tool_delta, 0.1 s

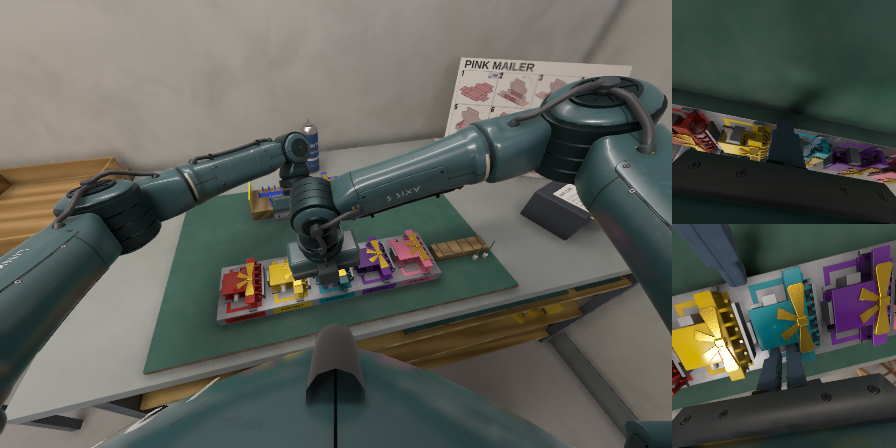R -13 424 260, 7 99 9, 97 -9 22, 8. L -64 433 351, 13 85 -51, 97 -1 23, 0. Base. Head 0 46. Camera 1311, 0 72 70, 100 0 0

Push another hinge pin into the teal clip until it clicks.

R511499502500501500492 L504499512500500500500 B500500500 E500500
